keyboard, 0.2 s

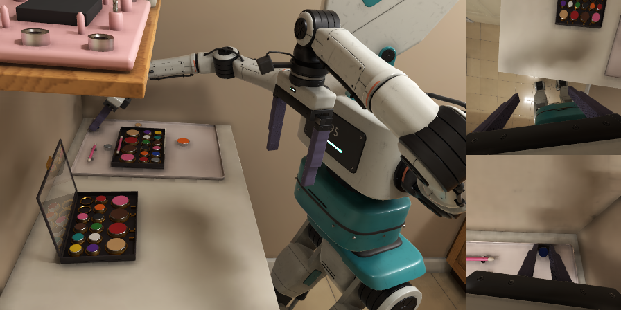R -414 658 1298, -57 82 0, 0 0 100, 29. L 158 390 699, 0 100 0, -40 0 92, 128. Base. Camera 683, 6 49 87, 99 -11 0

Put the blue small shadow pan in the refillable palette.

R> x28
